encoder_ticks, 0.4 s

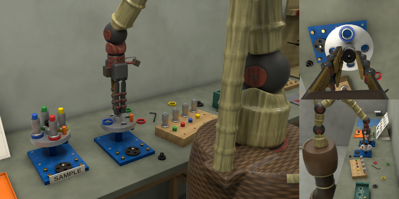R joints -18 11 36 96 0 37 -68, 525 165 160, 0 0 -100, 100 -7 0, 30. Torso joints 268. Base. Camera -416 675 618, 76 -53 -37, -57 -82 1
1841,2169,2455,3142,2052,2471,1274,30,268,0,0,2048

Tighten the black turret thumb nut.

1841,2167,2455,3144,2051,2470,1840,0,268,0,0,2048
